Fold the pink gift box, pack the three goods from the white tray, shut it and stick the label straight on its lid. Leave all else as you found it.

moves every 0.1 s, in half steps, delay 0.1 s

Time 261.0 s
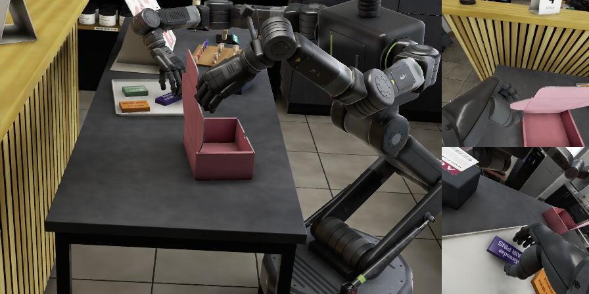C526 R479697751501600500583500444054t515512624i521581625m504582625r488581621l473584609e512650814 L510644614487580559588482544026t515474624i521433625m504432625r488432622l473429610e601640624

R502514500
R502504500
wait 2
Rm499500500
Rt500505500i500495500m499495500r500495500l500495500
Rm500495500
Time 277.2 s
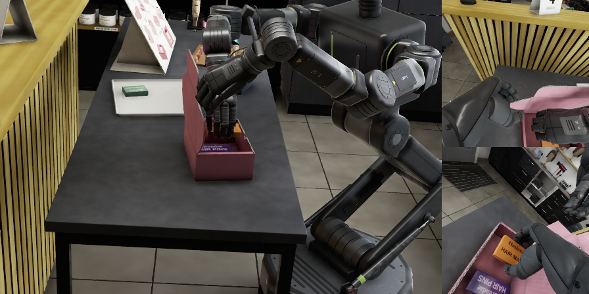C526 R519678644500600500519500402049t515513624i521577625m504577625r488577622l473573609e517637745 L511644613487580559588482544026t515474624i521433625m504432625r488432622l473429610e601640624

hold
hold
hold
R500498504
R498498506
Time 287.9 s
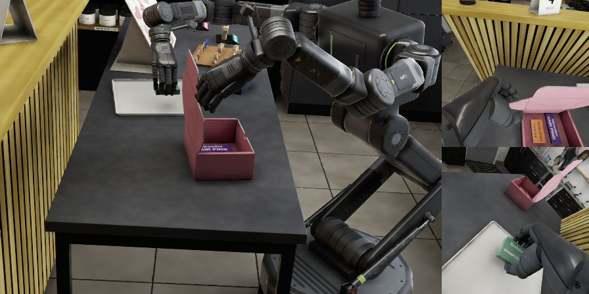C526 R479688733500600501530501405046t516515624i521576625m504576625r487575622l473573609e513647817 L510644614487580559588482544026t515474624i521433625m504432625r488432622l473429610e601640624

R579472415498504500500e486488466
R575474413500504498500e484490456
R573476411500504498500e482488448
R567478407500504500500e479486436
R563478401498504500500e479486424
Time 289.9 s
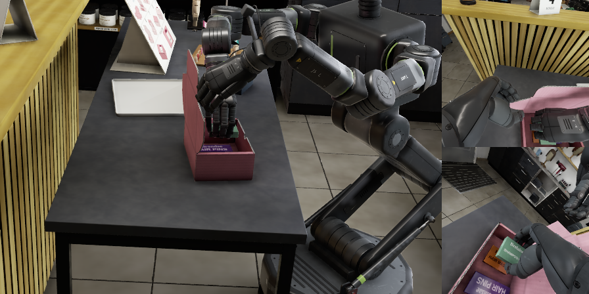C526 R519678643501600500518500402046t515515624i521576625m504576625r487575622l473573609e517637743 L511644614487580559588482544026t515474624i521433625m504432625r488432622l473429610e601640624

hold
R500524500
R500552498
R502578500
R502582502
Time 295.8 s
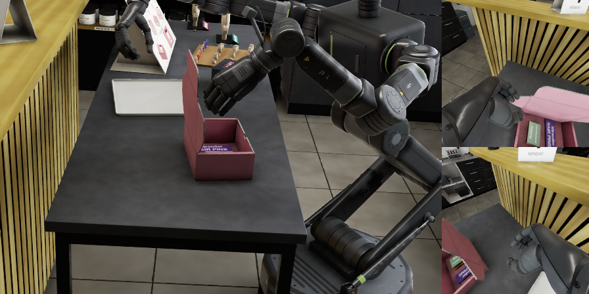C526 R461647690548579463423518439026t515526624i521567625m504568625r487568622l472570610e508628779 L513647616474579555574480564026t515474624i521433625m504432625r488432622l473429610e608648619

B498535474
B498546466
B498554460
B498560455
B498565452
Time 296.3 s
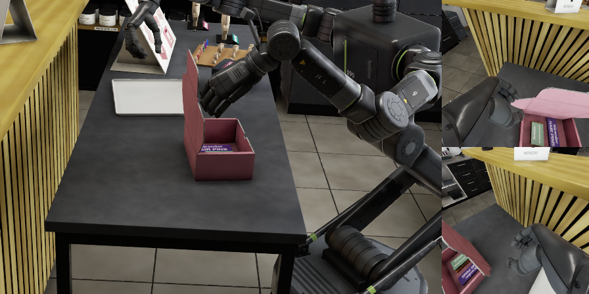C526 R468646691544580458417518447026t515526624i521567625m504568625r487568622l472570610e523628775 L512647613480579558580480556026t515474624i521433625m504432625r488432622l473429610e606648606

B498567450
B499567450
B499563453
B498559456
B498551462
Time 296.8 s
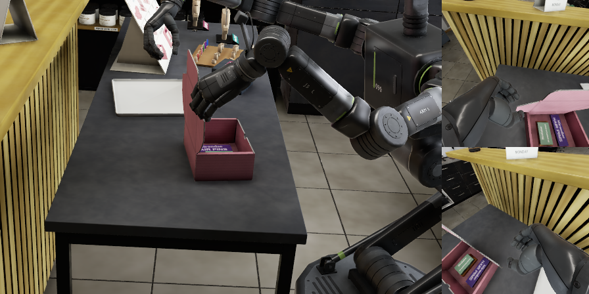C526 R479646692536580451409518462026t515526624i521567625m504568625r487568622l472570610e548628764 L508647606490579560589480541026t515474624i521433625m504432625r488432622l473429610e600648583

B498543468
B499532476
B499520484
B500508493
hold
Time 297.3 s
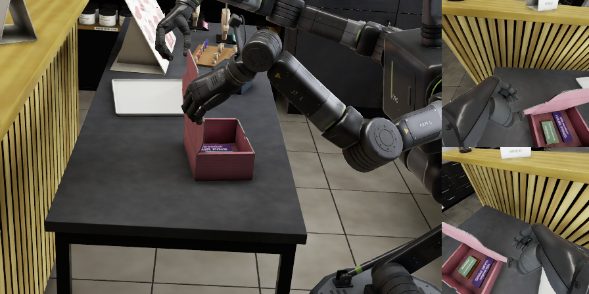C526 R485646691531580448406518472026t515526624i521567625m504568625r487568622l472570610e561628756 L505647603497579561593480531026t515474624i521433625m504432625r488432622l473429610e594648571

hold
hold
hold
hold
hold
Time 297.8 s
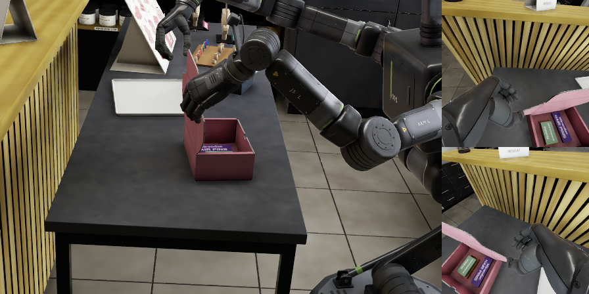C526 R485647692531579447406518472026t515526624i521567625m504568625r487568622l472570610e561628756 L505647604497579561593480531026t515474624i521433625m504432625r488432622l473429610e594648571

hold
hold
hold
Re494518490
Re490528486
Re490532484
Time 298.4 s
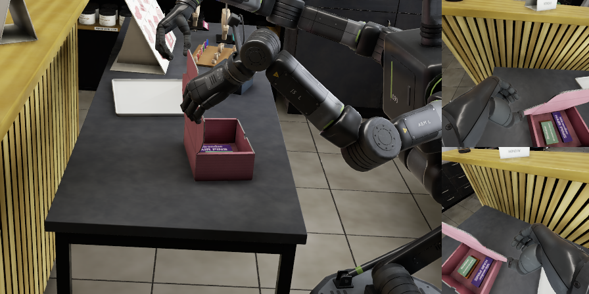C526 R485646692530580448406518472026t515526624i521567625m504568625r487568622l472570610e561629756 L505647604497579561593480531026t515474624i521433625m504432625r488432622l473429610e594648570

Re492528484
Re492526482
Re490526478
Re492526478
hold
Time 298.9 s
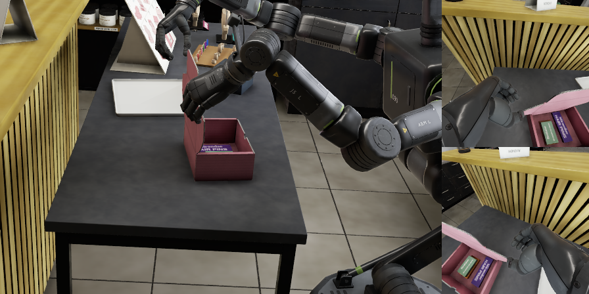C526 R485646692530579448406518472026t515526624i521567625m504568625r487568622l472570610e559636753 L505647604497579561593480531026t515474624i521433625m504432625r488432622l473429610e594648570

hold
hold
R512516486 L504518514
R518536472 L504538526
R522548466 L504548532
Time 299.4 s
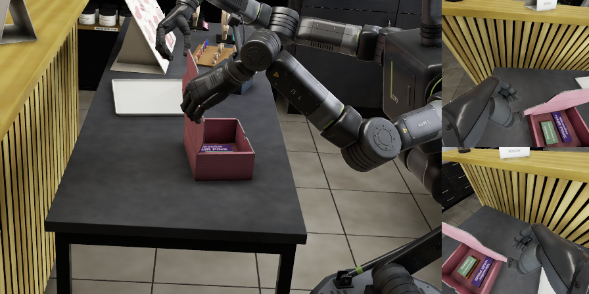C526 R486647691530579448406518472026t515526624i521567625m504568625r487568622l472570610e559639752 L505648604497579561593480531026t515474624i521433625m504432625r488432622l473429610e594649570

R518540468 L502540530500498500500
R520538472 L502536530
R518534476 L502532528
R512520486 L502520518
R504506494
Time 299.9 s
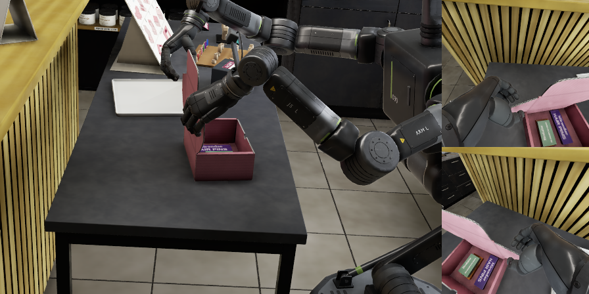C526 R490659683531580448406518472026t515526624i521567625m504568625r487568622l472570610e560648754 L505659612497579561593480532026t515474624i521433625m504432625r488432622l473429610e595657571

hold
hold
hold
Rt500504500i500496500m500495500r500495500l500495500 Lt500495500i500504500m500505500r500505500l500505500
hold
Rt500504500i500496500m500495500r500495500l500494500 Lt500495500i500504500m500505500r500505500l500505500
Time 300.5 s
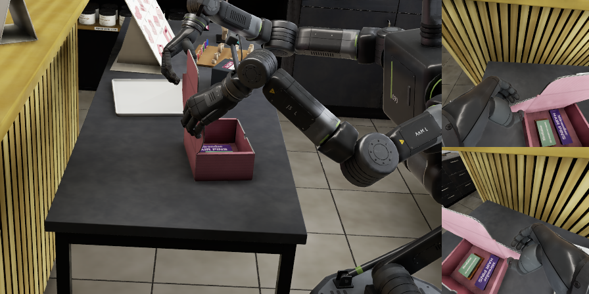C526 R490660682531579448406518472022t515528624i521565625m504565625r487565622l472568610e560649754 L505660613497579561593479532022t515472624i521435625m504434625r488434622l472432610e595658571

Rt500504500i500496500m500495500r500495500l500494500 Lt500496500i500504500m500505500r500505500l500506500
Ri500496500m500495500r500495500l500494500 Lt500496500i500504500m500505500r500505500l500506500
Rt500504500i500496500m500495500r500495500l500494500 Lt500496500i500504500m500505500r500505500l500506500
Rt500504500i500495500m500495500r500494500l500494499 Lt500496500i500505500m500505500r500505500l500506500
Rt500504500i500495500m500495500r500494500l500494499 Lt499495500i500505500m500505500r500505500l500506500
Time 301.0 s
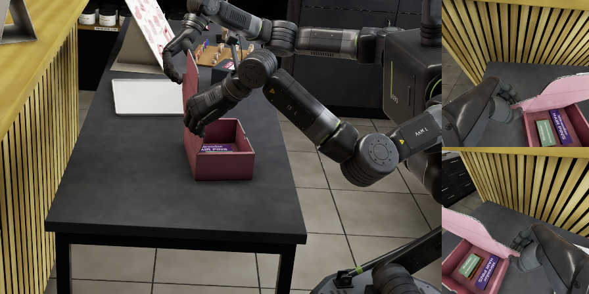C526 R490660682531579448406518472010t515534624i521559625m504558625r487558622l472559610e560649754 L505660613497579561593480532009t516465624i521441625m504442625r488442622l472440610e595658571

Rt500504500i500495500m500495500r500494500l500495500 Lt499495500i500505500m500505500r500506500l500506499
Rt500504500i500495500m500495500 Lt500497500i500505500m500505500r500501500
Rt500501500m500499500r500497500l500498500 Lt500500499i500505500m500501500
Rt501506498i500498499m500499499r500497499l500497500 Lt501492497i500502499m501502499r500503499l500503500
Rt501513495i499496497m501498498 Lt501485495i500504498m501503498r500503499
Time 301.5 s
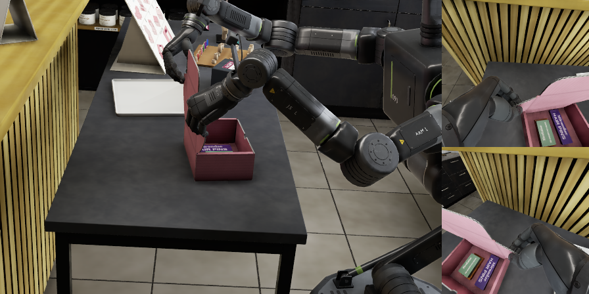C526 R490660682531579448406518472002t515536625i521553626m504553626r487552622l472553609e560649754 L505660613497579561593480532002t515464625i521448626m503446626r487445622l472447609e595658571

Rt502517493i499494496m501496497r501497499 Lt502480493i499506496m501505497
R506496502500508500500i499493497 L506498502500492500500t501482494r501503499
R510496504500524498500t501515495i500492497m500495498r501497499l500499500 L510498502502480498500i499508497m500506497
R514496504500536496500t501514495 L514498504502468496500
R514496504500540496500r500496498 L516498506504464494500r500504498
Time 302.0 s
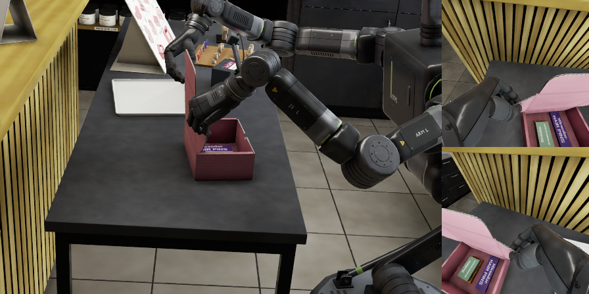C526 R491660682526579445403519482000t515539624i521553625m504553625r488551622l472550610e560650756 L505660613492579561589479539000t515461624i520447625m504446626r488446622l473450609e595658571

R514496502500540496500 L518498508504464494500i500507497
R516498500500540494500 L516500508506464494500
R518498500500540492500 L516500510506464494500
R520498498498538492500t502516494i499495498 L516500510504464492500
R520498498498540492500 L518500512504464492500e492494508
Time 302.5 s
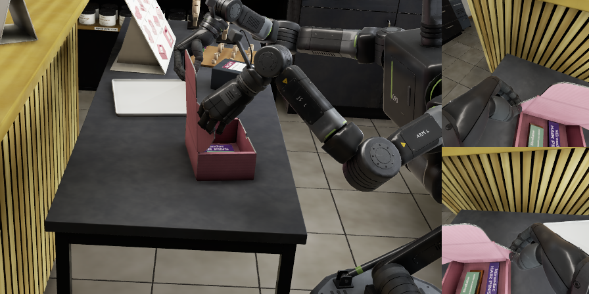C526 R494660682509579439404523516000t515538624i521551624m504552625r487552622l472550609e562650761 L509660615476577559571473565000t515461625i521448625m504447625r487446622l473450609e596660570

R520498496496540492500 L516500512506464492500
R520498496496540490500 L516500514508464494500
R520498496496540490500i500496499r502495498 L514500516510464494500
R520498494496540490500 L514500520510464494500t502482493i500505498r501503499
R520498490494540490500i500497499 L514500522510466494500
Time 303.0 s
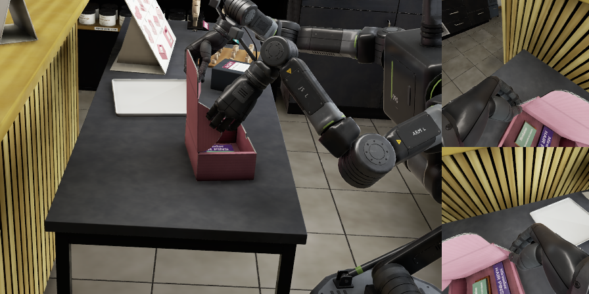C526 R498660681492577437417530547000t515537624i520551624m504552625r487552622l472550609e562650760 L512660618462576554546465581000t515462625i521449624m504446625r487446622l473450609e594659573

R522498486492538490500 L512500526510466494500e484494522
R522498484492538490500 L510500530512466496500e484484520
R522498480492538492500 L504500538512466496500e480478522
R522500476490538492500r500496498 L498500548514466498500e476476530
R520500466488538492500 L496500544512474498500e478480530
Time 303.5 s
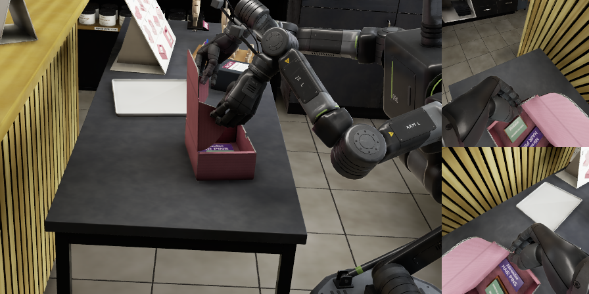C526 R502660678476575438440539570001t515537624i521552625m504553625r488552622l472550609e560649754 L513660624449573546518457589002t515463625i521448625m504445625r488447621l473450609e590657578

R516500454488538492500 L496500528508488500500e488490518
R512502452488528494500
R508502464492512496500t500519493i500492497 L500502512
hold
Rt499519493i499487495
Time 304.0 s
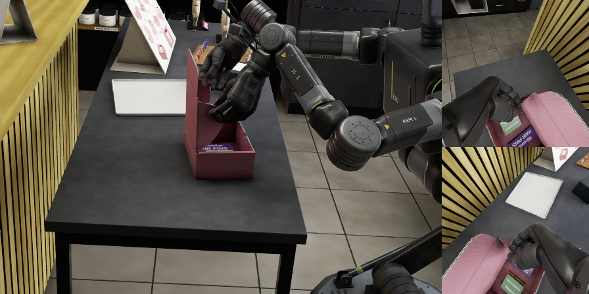C526 R504659672463572441461545580006t518536625i521558626m504556627r488548620l472550609e557649744 L513660627445572542508455589004t516464625i522445625m504444626r488448621l473450609e587654582

hold
R508506488 L502502514
R522514494496498502500 L516510518504506504500
R540524500494502508500 L534520524502506510500
R548532504494504510500 L542530526502506512500
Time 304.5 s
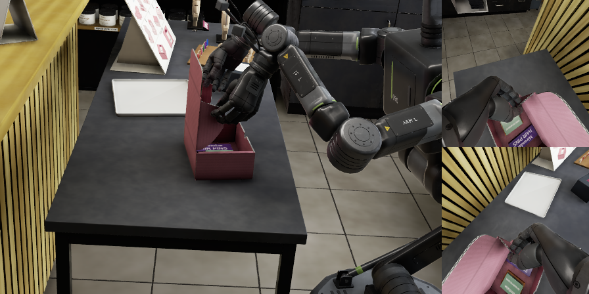C526 R506660672460571442462545581006t517536625i520557626m504556627r488548620l472550609e557650744 L515660628443571542509455589004t515464625i522445625m504444626r488449621l473450609e587655581

R548538504494504512500 L544536526502506512500
R544542504494504512500 L540540520500506512500
R540546506494506510500t503518494i500489497e512534522 L538542516500506512500
R536548508496506510500 L532546510498508510500
R532548510498506510500 L530546502498510510500
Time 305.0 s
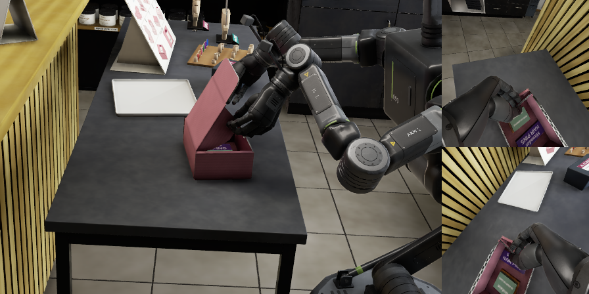C526 R517669675448563443463544582002t515537624i521555626m504554626r488548620l472550609e560658750 L525669631435564541515458590004t514463625i522444626m504445626r488449621l473450609e593664576

R526550514498504512500 L528548496494514512500e540528464
R520548516500502512500t505517493i499491496 L524546492494516510500
R512530510 L516530496496512506500t506481493m501508496
R506512504
Rt506517494i499494498
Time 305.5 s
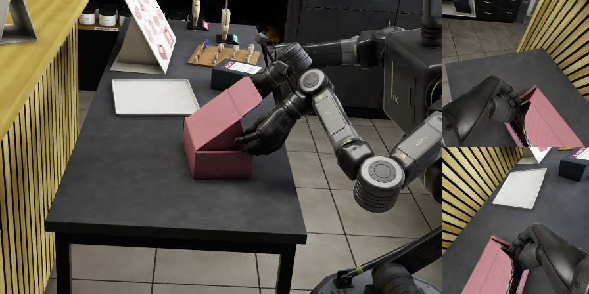C526 R521678678440558445462540583001t514538624i521553625m504554626r488548620l472550609e563665755 L530678630433561543525464590004t513463625i522445625m504444626r488449621l473450609e601671569

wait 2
L502498502t503490497i499504498m500505498
Rt507518493 L502496504500504500500t499500500i500501500m500501500
L500494504t500501500i500499500m500499500r500499500l500499500
L500492504t500501500i500498500m500498500r500498500l500498500
L500492502502502500500t500501500i500498500m500497500r500497500l500497500
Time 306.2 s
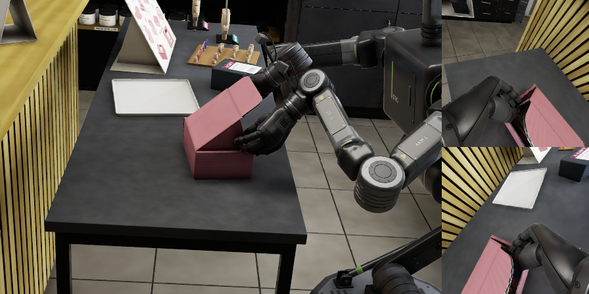C526 R521678678441558445462540583001t516538624i521553625m504554626r488548620l472550609e563665755 L530678630434561544527465590006t513465625i522444626m505444626r488449621l473449609e601670569

L500492504t500502500i500497500m500496500r500496500l500496500
L500494502500504500500t501507499i500491499m500492499r500491500l500490500
L500494504t501512499i500485499m500488499r500488500l499481500
L502494502t501513499i500480498m500486499r500484501l499483501
L502494502500502500500i499489500r500486501
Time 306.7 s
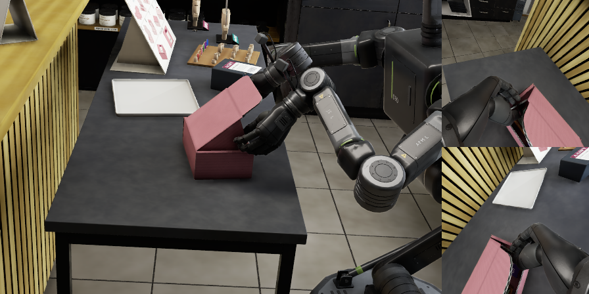C526 R521678678441558445462540583001t517538624i521553625m504554626r488548620l472550609e563665755 L530677631435561545529464589021t514471624i522435625m504435626r488439621l472438609e601670569

L502494502i499497501l500492500
L504492502500504500500
L516486504500508500500
L530480502500516502500i500501500
L546476494500522502500
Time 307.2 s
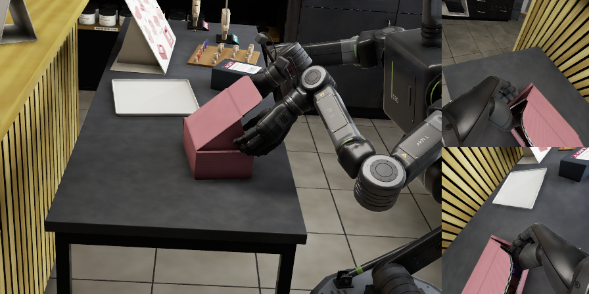C526 R521678678441558445462540583001t517538624i521553625m504554626r488548620l472550609e563665755 L531675631437561548532464588041t514481624i521425626m504425625r488426622l472423609e601669568

L552474478500528500500e552482446
L546480446500534498500e585478421
L533488424500536500500e609476415
L519496440500524500500
hold
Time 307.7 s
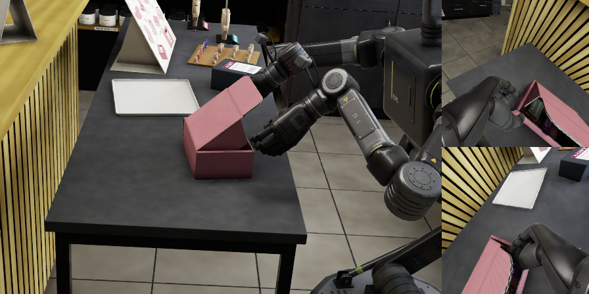C526 R521679678441558445462540583001t517538624i521553625m504554626r488548620l472550609e563666755 L542671623450561562553464577040t514481624i521426625m504425625r488426622l472423609e618665553

R500500502498500500500 L500498500
hold
Rt506517494i500493497
hold
L502494502498502500500t501503500i500497500m500497500r500496500l500497500
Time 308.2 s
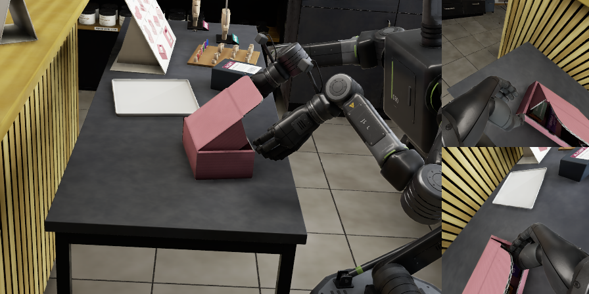C526 R521679678440558445462540583000t518538624i521553625m504554626r488548620l472550609e563666755 L543671619453561564556464575040t514481624i521426625m504425625r488426622l472423609e623664550

L502476510490508502500t501509500i500491500m500492500r500491500l501492500
L500454518480516504500t500514500i500486500m500486500r500486500l501489500
L500440524472520506500t500517500i500483500m500483500r500483500l501487498
L498436526470522506500t500518500i500483500m500482500r500482500l500487496
L498436528468524506500t500518499i500486500m500482500r500483500l499485494
